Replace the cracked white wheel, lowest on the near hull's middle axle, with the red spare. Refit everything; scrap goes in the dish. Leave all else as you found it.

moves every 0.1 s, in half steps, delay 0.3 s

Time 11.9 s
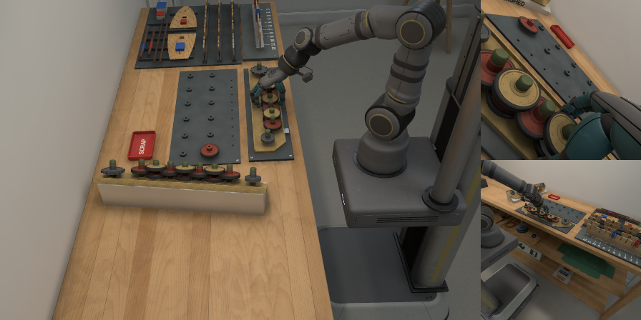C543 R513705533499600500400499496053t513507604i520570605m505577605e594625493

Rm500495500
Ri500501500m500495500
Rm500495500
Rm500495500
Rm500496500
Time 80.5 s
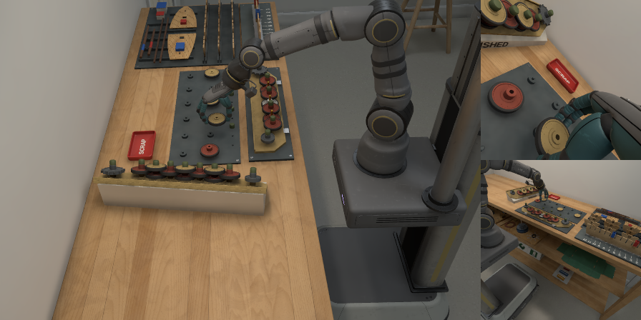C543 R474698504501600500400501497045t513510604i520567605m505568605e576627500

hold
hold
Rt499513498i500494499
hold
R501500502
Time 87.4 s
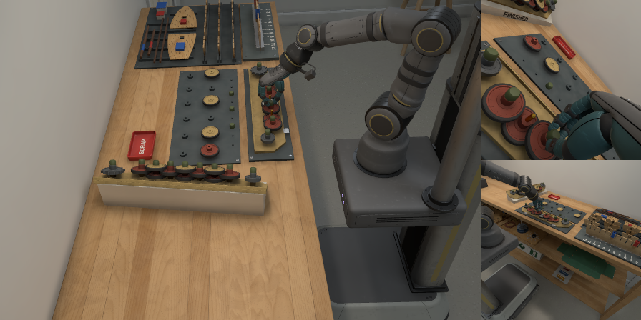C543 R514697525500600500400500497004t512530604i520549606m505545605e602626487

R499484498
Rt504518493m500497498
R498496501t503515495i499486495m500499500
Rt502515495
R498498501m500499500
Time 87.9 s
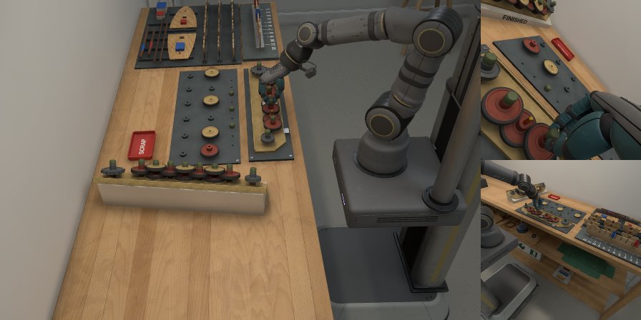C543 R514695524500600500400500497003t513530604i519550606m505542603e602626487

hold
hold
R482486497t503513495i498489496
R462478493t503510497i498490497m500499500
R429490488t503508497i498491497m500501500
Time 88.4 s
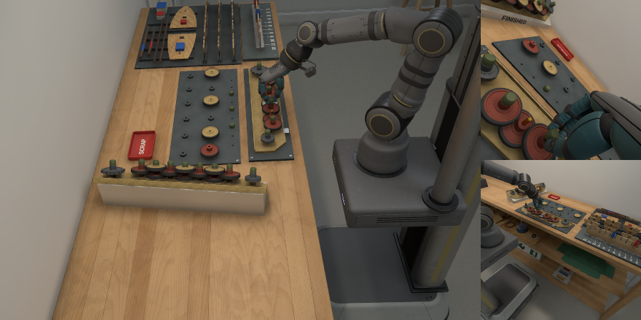C543 R513695524500600500400500497004t512530604i521549606m505544605e602626487

R401516483t502507498i497492497
R382542480t502506498
R384558479i498492497
R405560482
R431552488m500501501
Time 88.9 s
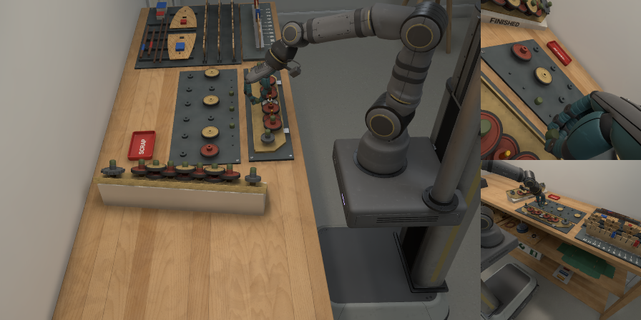C543 R501694522501600500400501497005t513529604i521549606m505545605e596625491

R461534494
R482516497t502506498
hold
hold
R500500500i498493498
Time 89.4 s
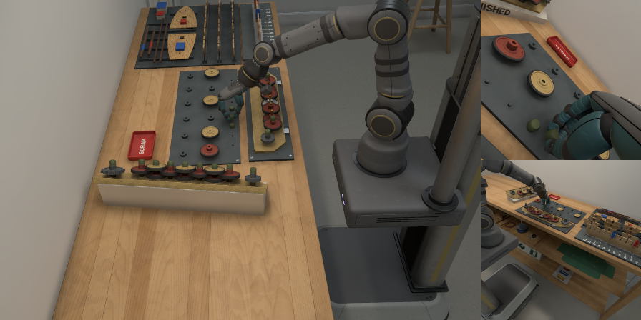C543 R485705519500600500400500497006t513529604i521549606m505545606e579626501

hold
R500500500501500504500t503506499
R502500499505498515500
R503504500507500518500
R503508500506500513500
R501510502
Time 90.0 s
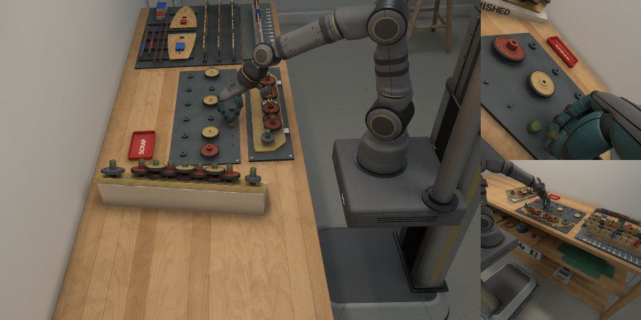C543 R484705519499600501400499497006t513528604i521549606m505546606e579626501

R498510501
R498510501t501503499i499496499
Rt499500500i500499500
Rt500499500i500501500m500501500
Rt500498500i500501500m500502500
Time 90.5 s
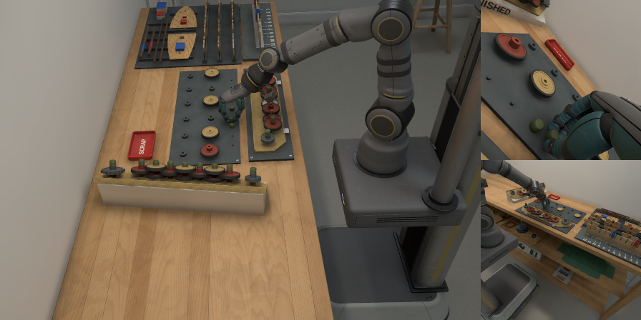C543 R485707519491600504400491496006t514528605i521549606m505546606e580625500

Rt500497500i499502499m500503500
Rt500496500i499502499m500504500
Rt499490501i500508499m500510500
R500504500t499489501i499507499
Rt499488501i500504500
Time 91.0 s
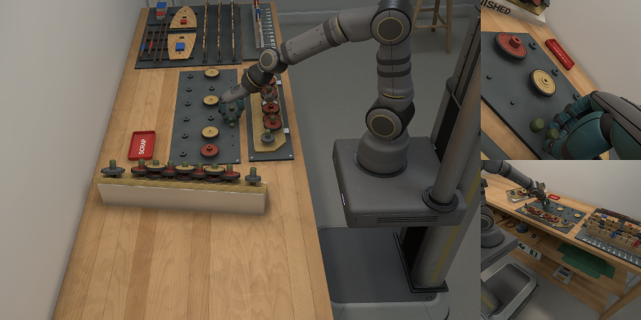C543 R485707519491600504400491496009t514528604i521552607m505547606e580625500

Rt499488501
R501494502t499487501
R504476505t499488501m500501500
R520458517t499490500
R547446539497500497500t500503500
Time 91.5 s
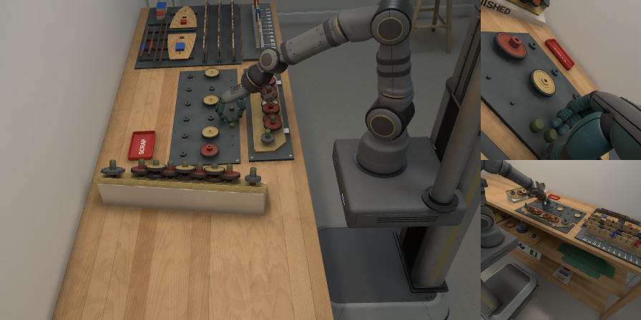C543 R485707519491600504400491496022t513523604i520558606m505557606e580625500

R569446559498500494500t501508500
R586450572496500493500t501509500
R592460579496500490500
R595468579496500490500t500503500
R586480572496500490500
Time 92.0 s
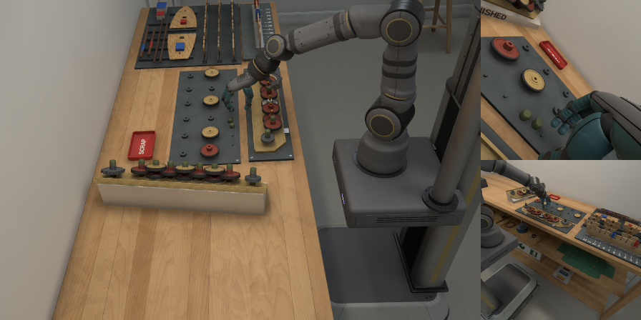C543 R491699524492600503400492496030t512515605i520558606m505558606e587625497

R568494557498500491500
R544502539
R523504520499500496500
hold
hold
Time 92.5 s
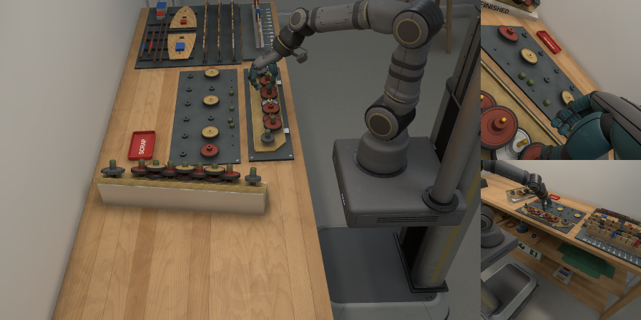C543 R510693540498600500400498496024t513521605i520558606m505558606e593625494

hold
R498512501
R498524501
R498530501
R498526501
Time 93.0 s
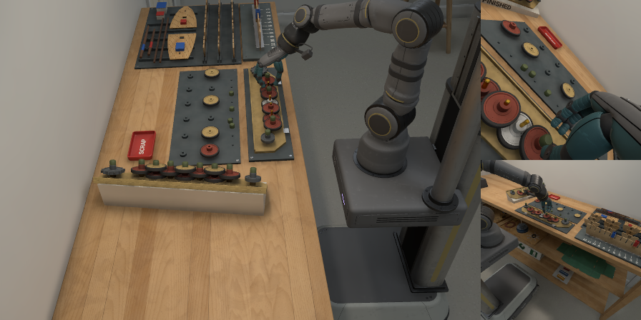C543 R513693542500600500400500496024t513521605i520558606m505558606e593625494

hold
hold
hold
Rt500503500i500495500m500496500
Rt500505500i500493500m500494500
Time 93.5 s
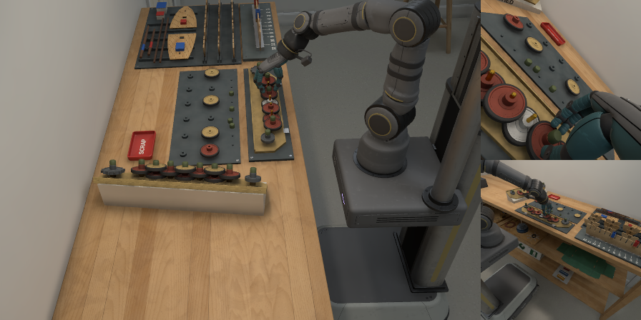C543 R513698542500600500400500496024t513521605i520558606m505558606e592625495

Rt500505500i500493500
Rt500505500i500492500m500494500
Rt500505500i500492500m500494500
Rt500505500i500492499m500494500
Rt499500500i499498499m500494500
Rt500509497i498492497m500496497
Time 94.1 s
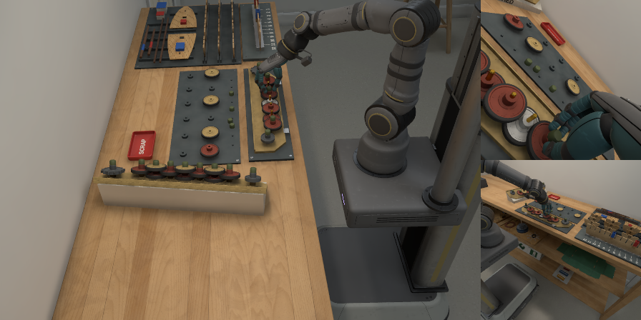C543 R513698542500600500400500496012t513526605i520550606m505552606e592625495

Rt502518493i497489495m499493495
R501502502t503525489i496485494m499490493
Rt503520492i496487495m499491495
Rt502515494i497490496m500493496
Rt502517494i497488496m500491496
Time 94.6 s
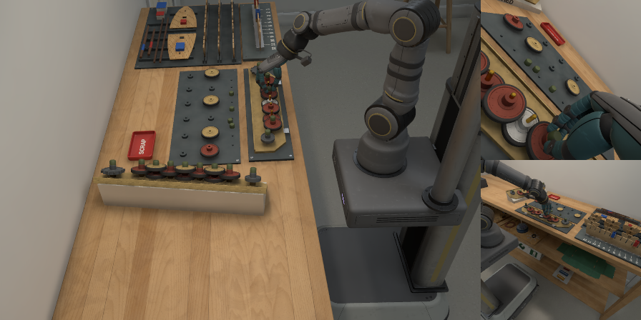C543 R513698542500600500400500496006t513528604i521547606m505548605e592625495

Rt501519492i497487494m500490495
Rt501521491i496487494m500489494
R498498501
R500494503i496489495
R500492503m498488494
R500490503
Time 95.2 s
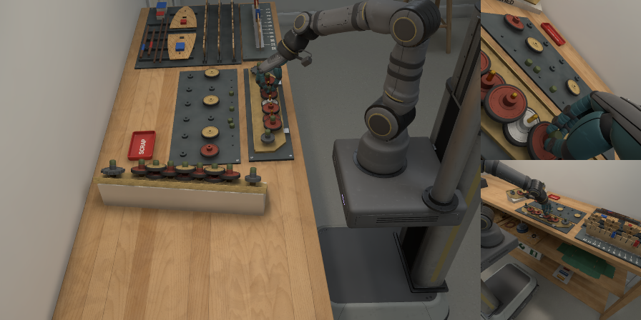C543 R513698542500600500400500496005t514529604i521545605m506549605e592625495

R498488504
R500488506
R500486506
hold
R500486506
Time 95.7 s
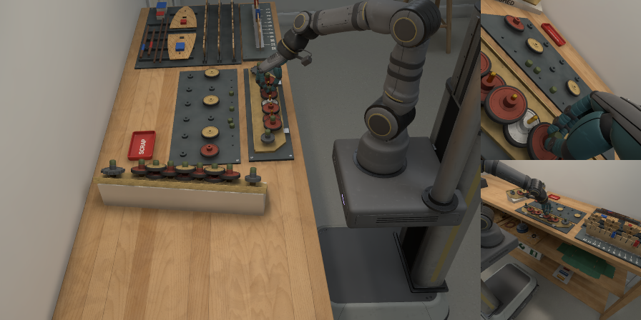C543 R513698542501600500400501496004t514530604i520545605m505549605e592625495

R498494504
R497496500t499517493i499492497m499489494
R499496498
hold
hold
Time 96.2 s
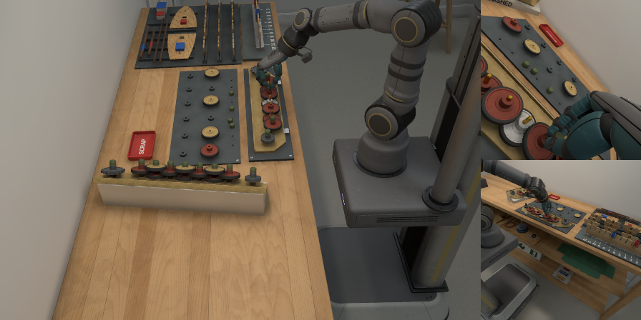C543 R513695542500600500400500496003t514530604i519544605m505549605e592625495

Ri498495498m500488494
R498500501t498515494i500500501m500485492
hold
Rt496507498i499498499m502487494
Rt495503499m503491496
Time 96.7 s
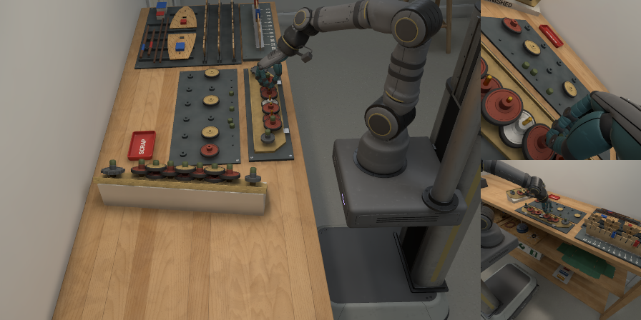C543 R513695542500600500400500496000t515534603i519538603m504551606e592625495

Rt494501500i500499499m503492497
R494492500t495503499i501504502m501493497
R486476499t498503499i501502501m500493497
R464472494t503503499m500499500
R433480489t503498502i501501501m500501502
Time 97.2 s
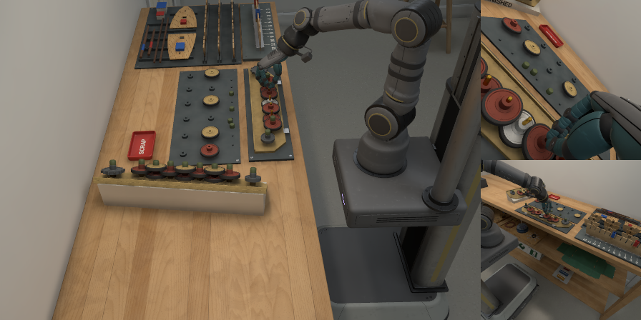C543 R513695542500600500400500496000t510533603i519539604m505544603e592625495

R408500485t502501501m500499502
R395520482m500498501
R396540481t501504500
R406556483t501503499i499498499m500499499
R434548488t501506498i499496499m500498499
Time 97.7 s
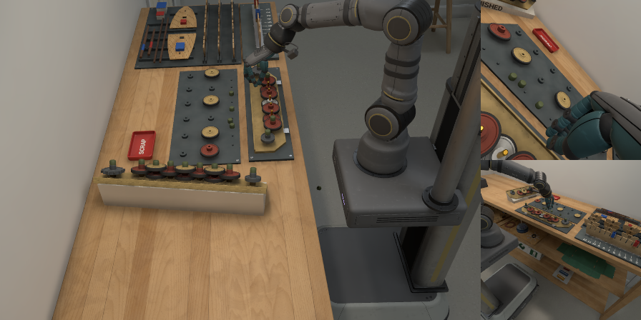C543 R499692540501600500400501496000t512534604i520542606m505543605e585625499

R465530493t501503499i499497499m500499499
hold
Ri499498499
hold
R502492509t501502500i500500499m500501500
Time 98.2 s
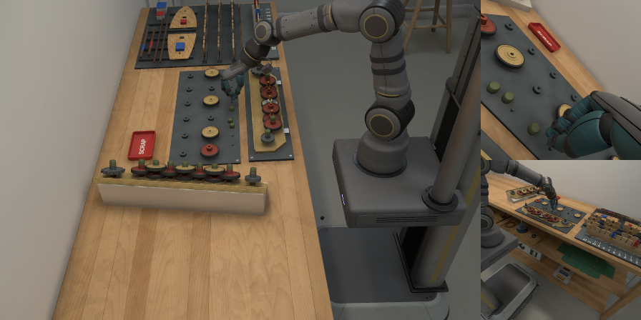C543 R486701537501600500400501496000t513535604i520541605m505543605e576627505

R507482520t500496500i501506501m500506501
R515470545t500489500i502514501m500512500
R523462570t500486500i500516501m500513500
R530458590i499511499m500510500
R532458599t500494500
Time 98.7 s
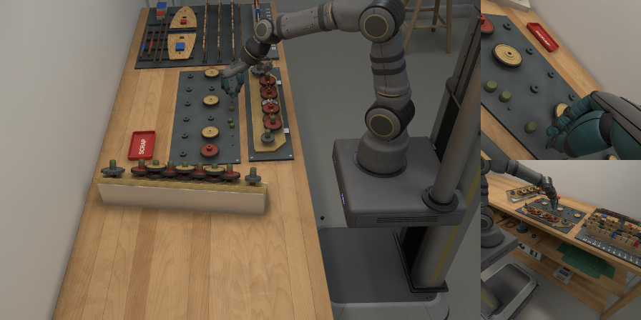C543 R487699539500600500400500496000t513534604i520544605m505546605e576627505

R532464592
R526472576i500501500
R519482550
R509490526
hold
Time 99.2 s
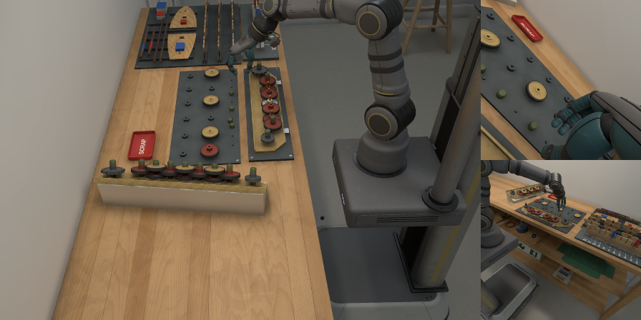C543 R493690558500600500400500496023t513521604i520557605m505557605e575628509

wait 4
R499500498
hold
hold
R518480503503504495500
R539460509505510488500
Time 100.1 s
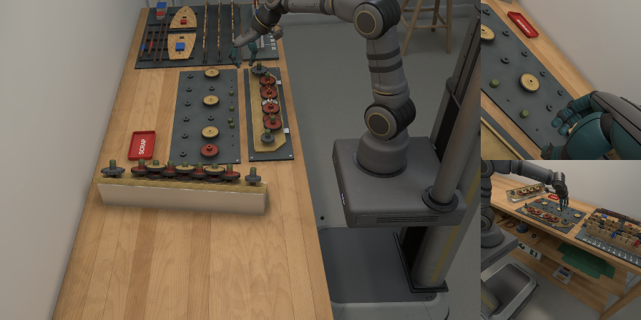C543 R495689562500600500400500496024t513521604i520558605m505558605e575628512

R560442514507514483500
R570434516507516478500
R578430517509516477500
R582428519509518474500
R586430521511518472500
R586434521511520472500
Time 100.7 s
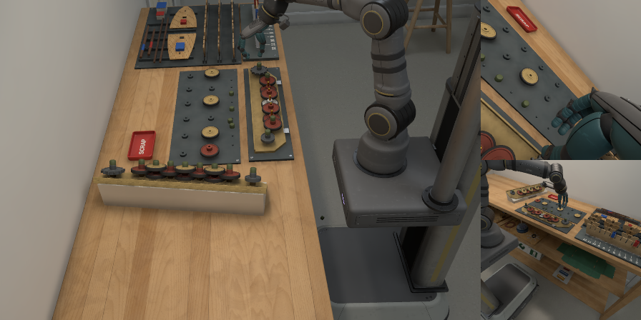C543 R505679565510599504401510504024t513521604i520558605m505558605e580626507

R586438521511520472500
R585446519511520472500
R582452519509518474500
R577458518509516477500
R570464516507514478500
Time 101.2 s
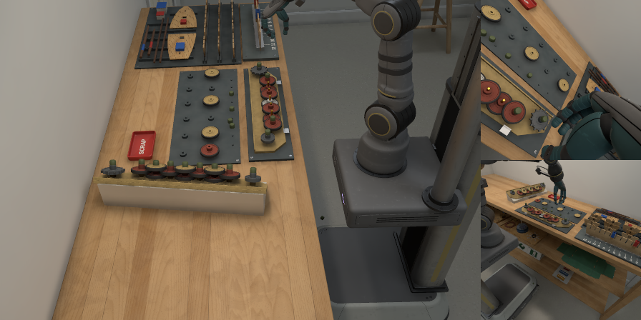C543 R524665569530595509406528520024t513521604i520558605m505558605e584625503

R560470514507514481500
R539482509
R518490506503504492500
hold
hold
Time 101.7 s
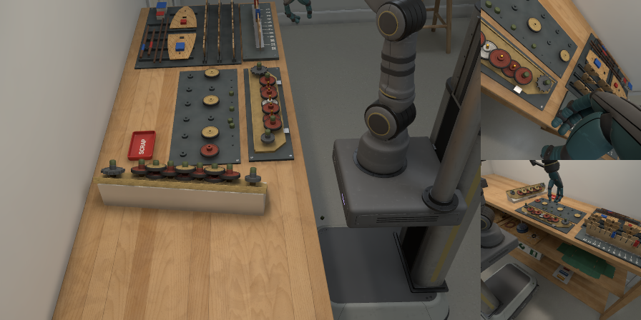C543 R541656573546588510415541532024t513521604i520558605m505558605e586625502

R498500501500500500500
hold
R500504500
R500512500e500512500
R499526498e500526500
